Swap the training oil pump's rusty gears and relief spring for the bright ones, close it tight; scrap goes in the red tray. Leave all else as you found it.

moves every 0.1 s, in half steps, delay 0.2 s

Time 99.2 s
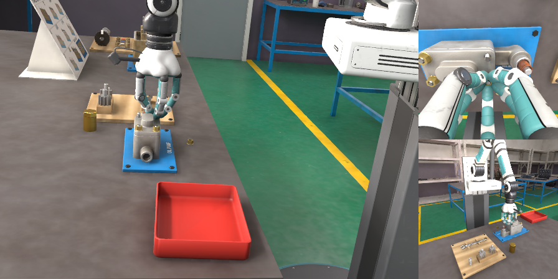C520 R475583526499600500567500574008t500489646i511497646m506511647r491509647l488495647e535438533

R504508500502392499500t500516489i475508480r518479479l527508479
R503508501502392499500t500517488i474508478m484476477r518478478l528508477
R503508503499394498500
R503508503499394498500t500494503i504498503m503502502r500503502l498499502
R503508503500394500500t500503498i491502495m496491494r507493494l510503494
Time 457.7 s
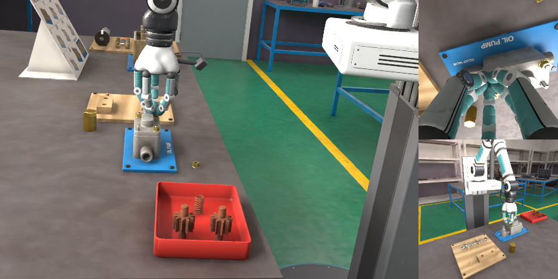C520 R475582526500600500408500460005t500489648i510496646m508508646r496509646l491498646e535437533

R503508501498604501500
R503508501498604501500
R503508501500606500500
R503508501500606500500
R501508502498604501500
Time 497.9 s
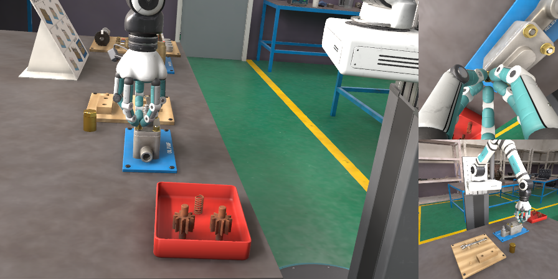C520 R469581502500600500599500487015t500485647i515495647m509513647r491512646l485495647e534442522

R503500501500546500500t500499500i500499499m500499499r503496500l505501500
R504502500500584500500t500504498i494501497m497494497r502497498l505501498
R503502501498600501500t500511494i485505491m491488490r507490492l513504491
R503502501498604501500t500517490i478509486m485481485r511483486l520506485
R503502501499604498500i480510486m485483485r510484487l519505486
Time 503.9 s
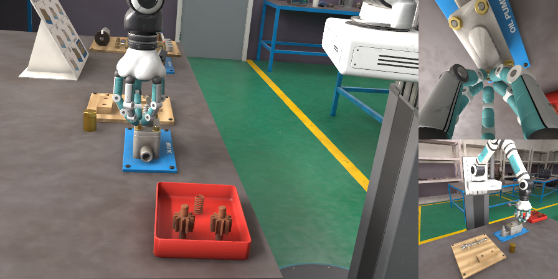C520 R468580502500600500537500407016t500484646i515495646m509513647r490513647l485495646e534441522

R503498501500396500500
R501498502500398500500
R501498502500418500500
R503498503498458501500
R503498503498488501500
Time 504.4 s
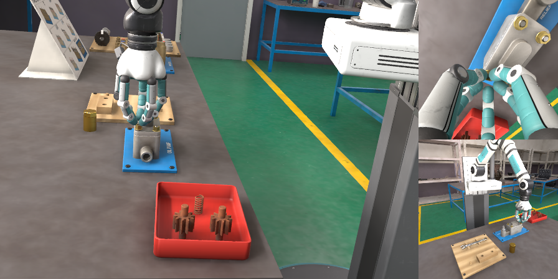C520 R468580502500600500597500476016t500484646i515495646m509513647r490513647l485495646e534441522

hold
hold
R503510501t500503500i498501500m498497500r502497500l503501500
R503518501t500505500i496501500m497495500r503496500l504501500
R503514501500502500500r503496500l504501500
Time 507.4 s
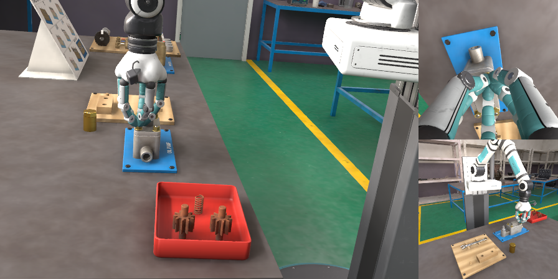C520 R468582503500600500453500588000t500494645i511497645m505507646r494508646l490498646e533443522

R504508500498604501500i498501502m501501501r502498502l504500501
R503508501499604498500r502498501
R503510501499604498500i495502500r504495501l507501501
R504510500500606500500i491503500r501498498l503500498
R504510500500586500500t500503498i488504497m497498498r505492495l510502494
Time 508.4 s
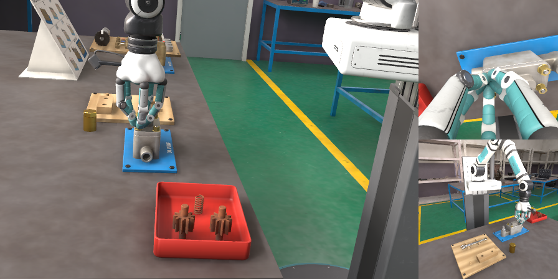C520 R468582502500600500583500556002t500492646i512495649m507506646r495509648l490498648e533443521

R503486501497494499500t500499499i495502495m498500498r501496496l505501495
R503486501498458501500t500494500i501500497m501505500r497502498l498498497
R503492503500418500500t500492501i504500498m503507501r496504499l495498498
R503496503500400500500
R502498504500398500500i502500500l497499500
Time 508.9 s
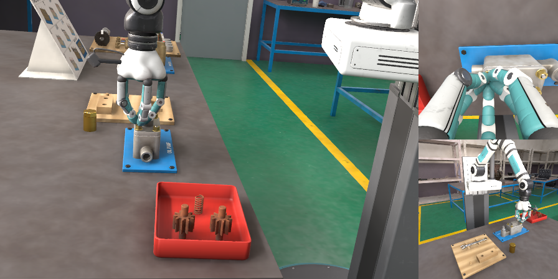C520 R469580502500600500568500573006t500489645i513495647m507508645r493510647l488497647e534441522

R501498502500398500500
R501498502500398500500
R501498502498396501500
R501498502498396501500
R503498501500398500500
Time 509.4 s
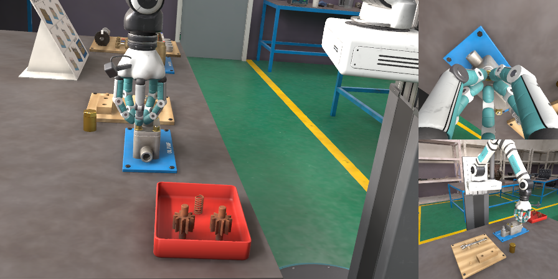C520 R468580503500600500479500598016t500484646i515495646m509513646r491513647l485495646e534441522

R503498501500398500500
R501498502500398500500
R501498502500398500500
R503498501500396500500
R503498501500396500500
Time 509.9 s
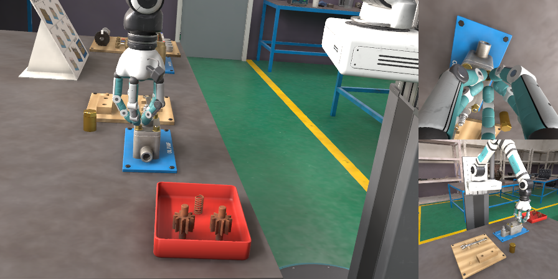C520 R468580503500600500407500538016t500484646i515495646m509513646r491513647l485495646e534441522

R501498502500398500500
R500498500498398501500
R502500499498396501500
R503500501500396500500
R503498501501398502500
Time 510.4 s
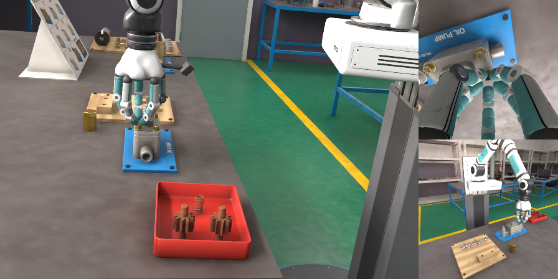C520 R468580502500600499417500444016t500484646i515495646m509513646r491513647l485495646e534441522

R503498501501398502500
R503498501500398500500
R503498501500398500500
R501498502500398500500
R503498503500396500500
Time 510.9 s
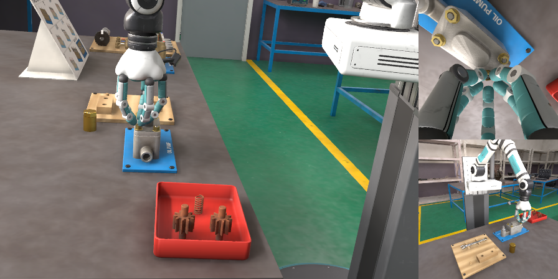C520 R468580502500600500499500400016t500484646i515495646m509513646r491513647l485495646e534441522

R503498503500396500500
R503498501500398500500
R503498501500398500500
R503498501498396501500
R503498501498416501500
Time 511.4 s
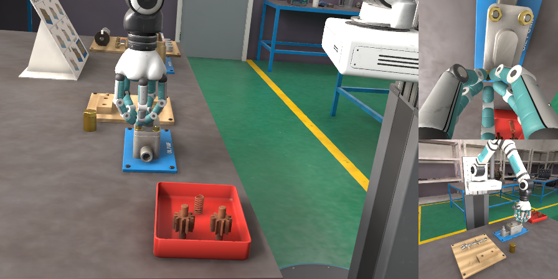C520 R469580502500600500582500443016t500484646i515495646m509513646r491513647l485495646e534441522

R501498502501458502500
hold
hold
R503510503t500501500i499500500m500499500r501499500l501500500
R503522503t500505500i496501500m498497500r503496500l504501500
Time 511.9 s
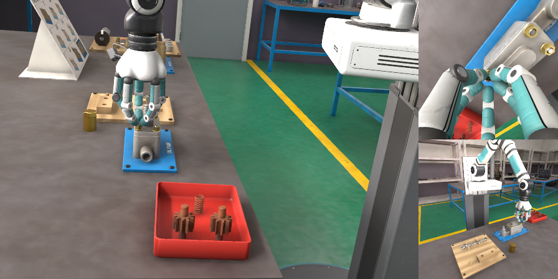C520 R468580502500600500599500487016t500484646i515495646m509513646r491513647l485495646e534441522

R503518501500502500500i495501500
R501504502500510500500t500505500m497496500r503496500l504501500
R503498501500546500500t500499500i500500499m500500499r500499500l505501500
R503500501498584501500t500503498i496502497m498497498r503496497l503501498
R503500501498600501500t500512493i484509490m490487490r510485489l515505490
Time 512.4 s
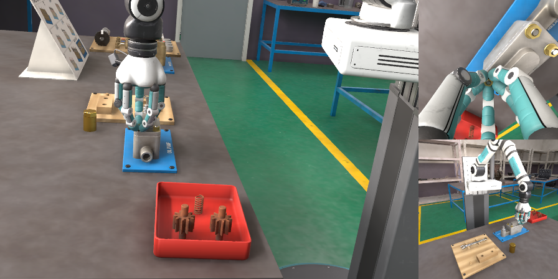C520 R468583502500600500598500480011t500487648i513495648m508511647r493511648l487496647e533443521

R505500502499602498500t500521487i475514482m483477481r516477480l524508481
R508502503499604498500t500524483i472515476m479472474r518472474l528509476
R507502501500604500500t500522485i476515479m480474475l527507478
R507504501500604500500t500521485i476515479m482475477r515476479l524505482
R505506502499604498500t500522485i475515478r515477478l524507480
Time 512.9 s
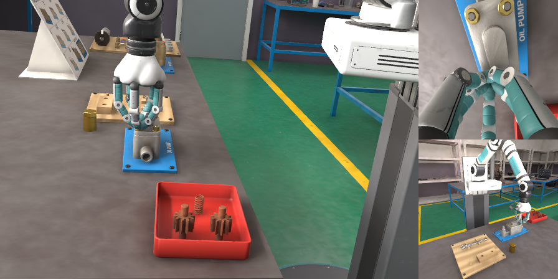C520 R468582502499600500542500409003t500489646i507491644m506509645r497507644l493498643e533443521

R505506502499604498500
R506508500499604498500
R506508500500604500500
R506508500500602500500
R506508500499602498500
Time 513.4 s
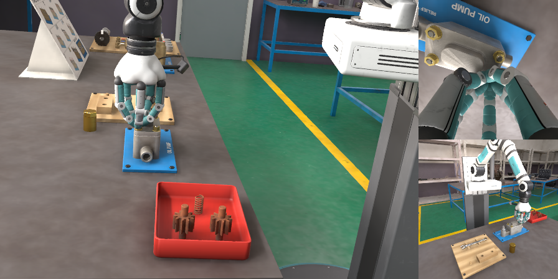C520 R468582503500600500449500414003t500489646i507490645m506508645r498507644l493498644e533443522

R504506498499604498500
R504508498500604500500
R504508498498602501500
R504508498498602501500
R503508497500604500500
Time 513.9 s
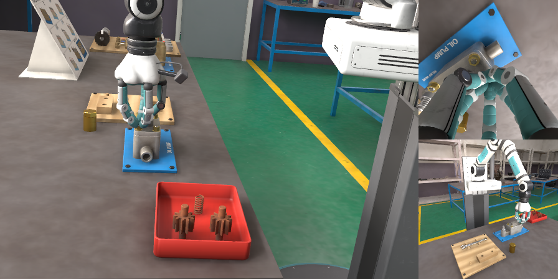C520 R468582503500600500400500493003t500489646i507491645m506508645r498507644l493498644e533443522

R501508497500604500500
R501508497498602501500i474515478
R501508497498602501500t500518487
R499508498500604500500
R499508498500604500500
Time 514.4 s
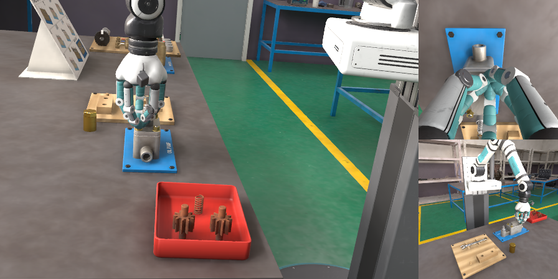C520 R469583503500600500438500578000t500493644i508491645m506508645r498507644l493498644e533443522

R500508500498604501500
R500508500498602501500
R500508500500602500500i472514477
R500508500500604500500
R500508500500604500500
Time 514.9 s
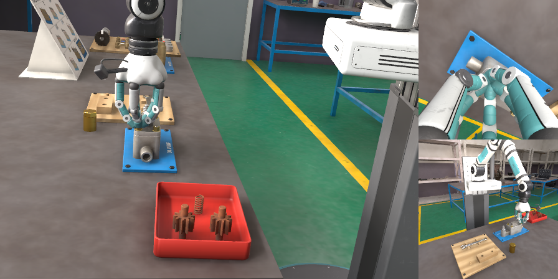C520 R469583502500600500529500596001t500493644i509492645m506508645r498507644l492499644e533443522

R499508503500584500500
R501508502500542500500
R502508504500512500500
hold
hold
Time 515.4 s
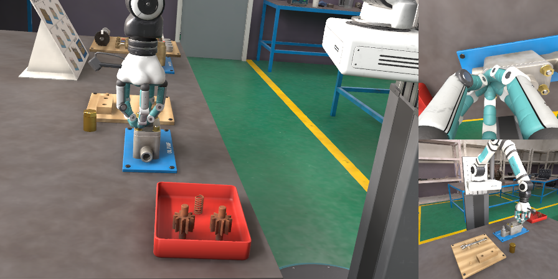C520 R469583502500600500583500556001t500493644i509492645m506508645r498507644l492499644e533443521

R502492504t500516488i474512479m484479480r512478480l523506482
R502480504500492500500t500507495i484509489m490487490r506487490l513502491
R502480504500456500500t500496500i499504498m499500499r496500499l499498500
R501486502499418503500t500491503i505502501m502507502r492506503l493496503
R501496502498400501500i504502500
R501498502500398500500i503502500
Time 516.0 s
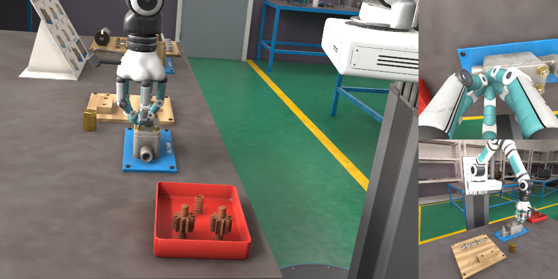C520 R469580503500600500574500567000t500492644i511493646m508505644r498507643l491499644e534441522

R501498502500398500500
R503498501500396500500
R501498502500396500500
R501500502500398500500
R501500502500398500500
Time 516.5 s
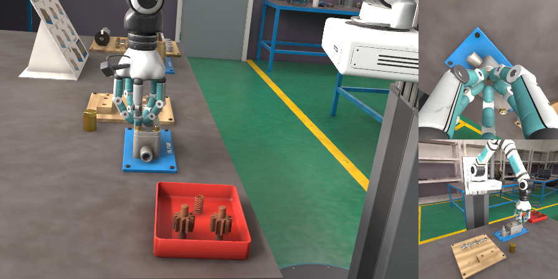C520 R469580503500600500488500599015t500484647i515495646m510512647r491513646l485496647e534441522

R503498501498398501500
R503498501498398501500
R501498502500396500500
R501498502500396500500
R503498501500398500500
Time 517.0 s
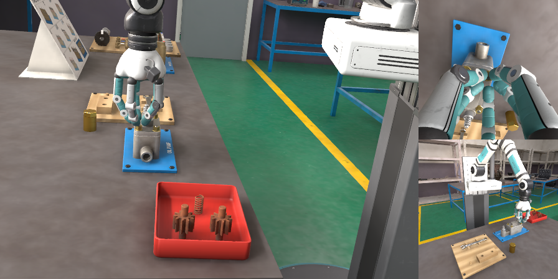C520 R468580502500600500411500546015t500484647i515495646m510513647r491513646l485496647e534441522

R503498501500398500500
R503498501500398500500
R501498502500398500500
R501498502500396500500
R503498501498396501500
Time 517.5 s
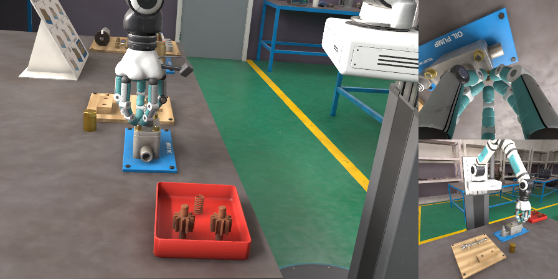C520 R468580502500600500412500453015t500484647i515495646m510513647r491513646l485496647e534442522

R503500501498398501500
R503500501501398502500
R503498501501396502500
R503498501500396500500
R503498501500398500500
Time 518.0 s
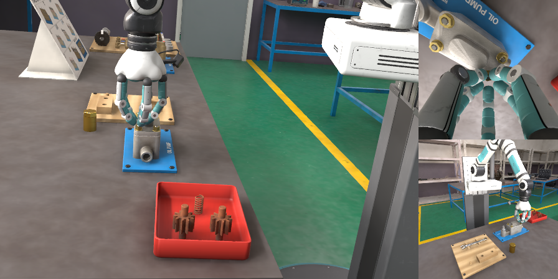C520 R468580502500600500489500401015t500484647i515495646m510513647r491513646l485496647e534442522

R503498501500398500500
R503498501500398500500
R503498501500398500500
R503498501500398500500
R501498502498416501500
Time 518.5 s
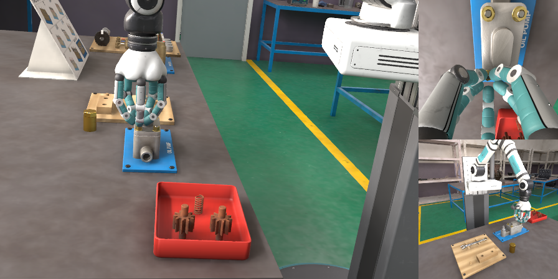C520 R469580502500600500576500435015t500484647i515495646m510513647r491513646l485496647e534442522

R502498504498456501500
hold
R503498501
hold
R503504501t500504500i497501500m498498500r501498500l503501500
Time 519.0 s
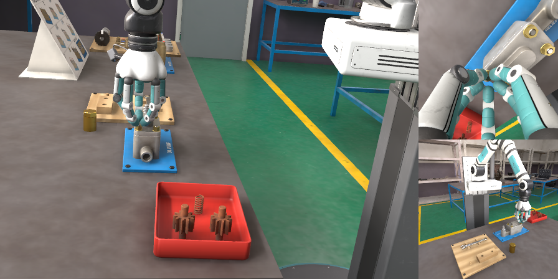C520 R469580502500600500599500488015t500484647i515495646m510513647r491513646l485496647e534442522

R501516502t500506500i496502500m497496500r503496500l505501500
R501520502i496502500
R503510501500504500500t500504500i495502500m497496500r503496500l505501500
R504504500500524500500t500505497i495502497m497495497r503496497l505502497
R504504500500562500500t500514492i483506489m489484488r510486489l517506489
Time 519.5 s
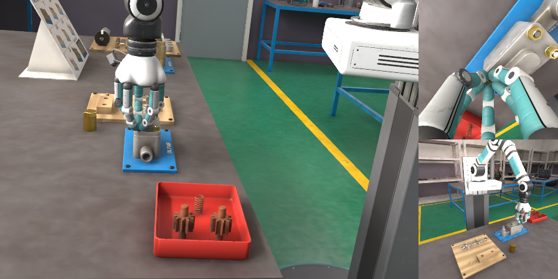C520 R468583502500600500599500487010t500488648i513496647m508512648r492511647l488496647e533443522

R503504501500592500500t500522485i473510479m482476478r516477479l526509479
R505502502500602500500t500524483i471514475m479472473r517474476l529508476
R505504502500604500500i475516479m480472473l525506480
R505508502499604498500t500518487i475514478m484475477r515478479l525507479
R507508501499604498500i474514478
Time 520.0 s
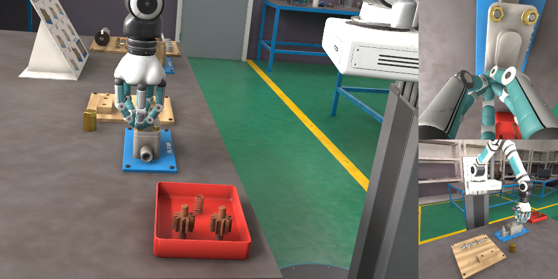C520 R468582502499600500568500427001t500494644i508492645m505510646r496507644l494499644e533443521

R507508501499604498500
R507508501500604500500
R506508500500604500500
R506508500499604498500t500496502i503505501m500503501r498499502l496497503
R506508500497604499500r498498503
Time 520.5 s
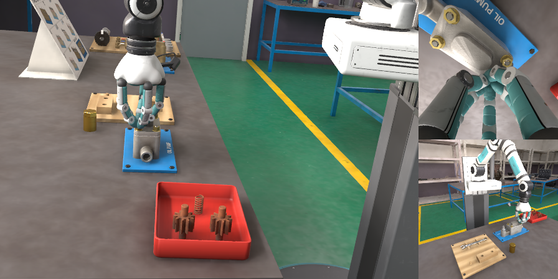C520 R468582503499600500478500402001t500493645i509491646m508507645r498508644l493499644e533443522

R506508500498604501500r498497502
R506508498500606500500t500504498i490507494m493496496r504492494l508503495
R506508498500604500500t500512493i477510485m486484487r512482484l521507485
R504508498500604500500t500518488i471511478m482478480r516477477l528510478
R504508498498604501500t500515490i476509482m485483484r513481482l522509483
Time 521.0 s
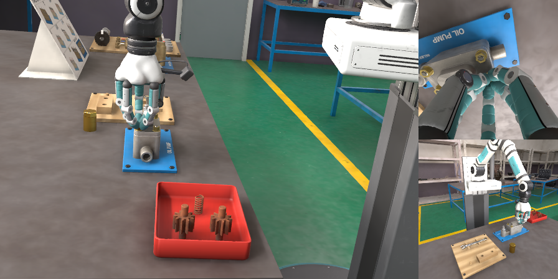C520 R468582503500600500407500463002t500492645i512494647m507507645r495508647l491496646e533443522

R502510499498604501500i476509482m485483484
R502510499498604501500t500516489i475510481m484482483r513480482l523508482
R502510499498604501500t500517488i474510479m483482481r513478480l525507480
R502510499498606501500i473511478m482481480r513477479l526507479
R502510499500606500500t500518487i473511477m481480479r513476478l527506478
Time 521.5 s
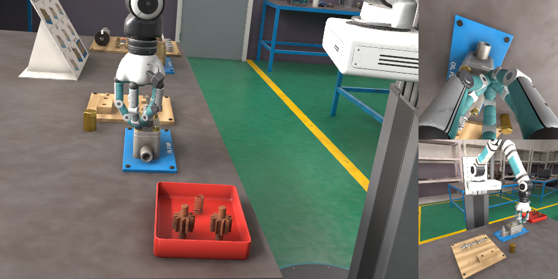C520 R468582503500600500416500555001t500493645i510495646m508505645r498508645l491499645e533443522

R502510499500604500500i472511476m480479478r514475477l528506477
R503510501498604501500
R503510501498606501500
R501510502500606500500l528504478
R500510500500604500500
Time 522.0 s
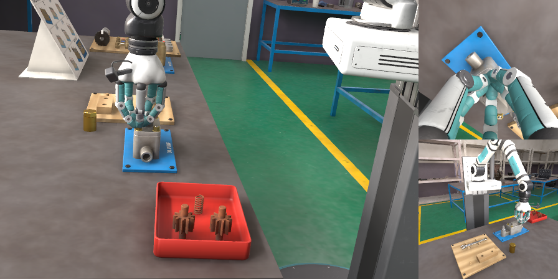C520 R469582502500600500498500600002t500494644i510494646m510504645r500510645l491502644e533443522

R501510502500604500500
R501508502500602500500l527499479
R500508504500572500500
Rl525496481
R502508506
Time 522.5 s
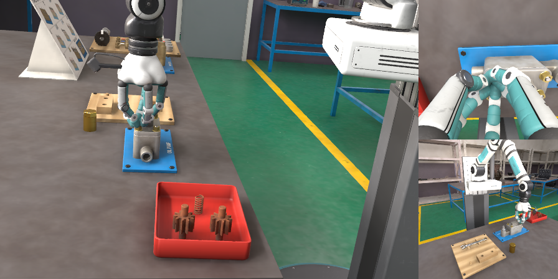C520 R469582502500600500579500562005t500494644i510493646m513502644r506511643l496506641e533443521

Rr505473480l523498483
Rm477482479r507474480l522499483
R502496506t500513491i477511482m480486483r504478484l517498487
R502482506t500500498i492506493m489497494r496490495l503494498
R502454506500466500500t500490502i505502500m498509501r487503502l489491504
R503432503500424500500t500488502i507501500m500512502r486507504l486492505
R503446501500436500500i506502501m501511503l488493505
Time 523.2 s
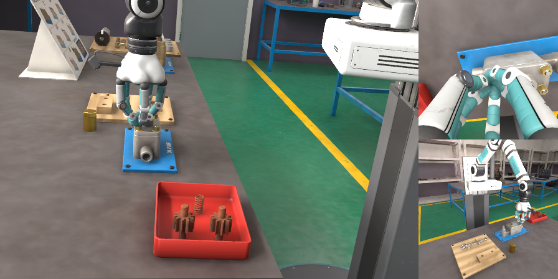C520 R468581502500600500582500557004t500494644i510492646m513502644r506510642l496504641e534442522

R504478500500474500500i504502500m501507502r492503502l493495502
Rt500498501m499504501l497497501
Ri501501500
R501498502
Rt500493503i510497504m504506503r496506503l490496504
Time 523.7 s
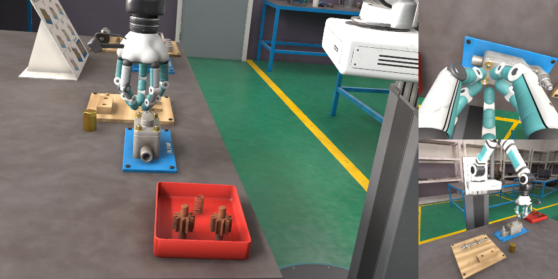C520 R469571502500600500554500584021t500482646i517494646m512514646r490515646l483495646e538437523

Rt500472507i532490508m517523507r484522507l468489508
Rt500449505i566478500m531543505r469542505l434478500
Rt500444499i583473482m536549499r464548499l417473482
Rt500454494m529540494r471540494
Rt500474493i537488480r483523493
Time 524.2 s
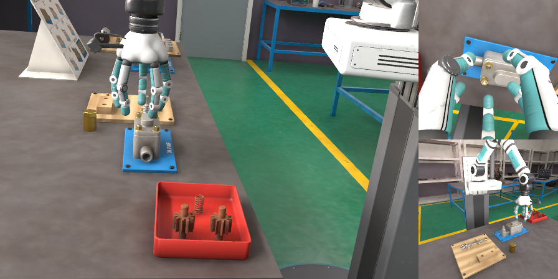C520 R469571502500600500554500584089t500446654i559481654m530542654r470542654l441481654e538437523

Rt500488496i514495489l487496490
Ri507498494l495498495
Rl496499496
R502498504500498500500t500503500m500499499r501500500
R501498528500490500500t500509500m497496499r503497500
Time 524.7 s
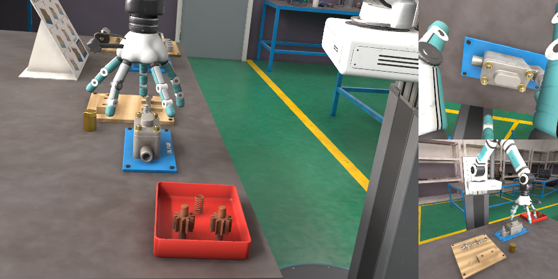C520 R469571502500600500554500584158t500410647i610464631m553573647r447572647l391464632e538437523

R499500556500480500500t500512500m495494499r505494500
R500500578500472500500t500511500m494493500r506492500
R497500588500468500500t500508500m494492500r506491500
R499500591500468500500t500506500m494491500r506491500
R499500591500468500500t500504500m494491500r506491500
